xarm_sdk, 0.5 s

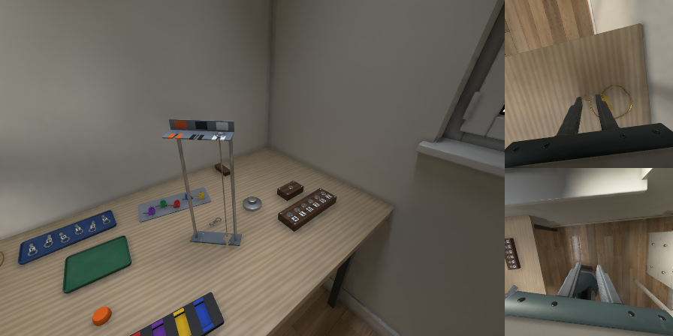R 516 -478 493, 0 0 -100, -68 -73 0, 37. L 159 877 41, 0 0 -100, 55 83 0, 33. Base. Camera 136 35 563, 80 32 -50, 37 -93 0
right.set_servo_cartesian([515.7, -477.7, 493.0, 179.9, 0.1, -42.9])
right.set_gripper_position(244)
left.set_servo_cartesian([159.1, 877.1, 40.9, 180.0, 0.0, 146.4])
left.set_gripper_position(218)
base.move(0.0, 0.0, 0.0)

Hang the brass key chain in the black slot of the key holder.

right.set_servo_cartesian([515.7, -477.7, 493.0, 180.0, 0.1, -42.9])
left.set_servo_cartesian([159.4, 876.1, 27.1, 179.9, 0.0, 146.4])
base.move(-0.1, 0.0, 0.0)
